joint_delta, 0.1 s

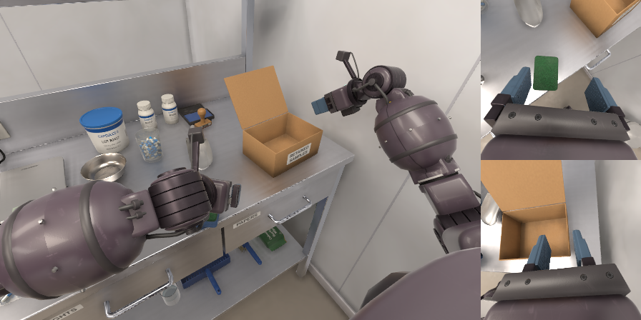R joints 13 48 29 99 -120 73 -16, 586 -586 1052, 78 11 -62, 14 -99 0, 40. L joints 71 18 -71 111 -156 74 62, 495 -179 1005, 56 -50 -66, -68 -73 -2, 94. Torso joints 245. Camera 170 -45 1367, 66 -41 -63, -53 -85 0

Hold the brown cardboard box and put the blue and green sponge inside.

R517500476445482483492500 L483534493459520386438500
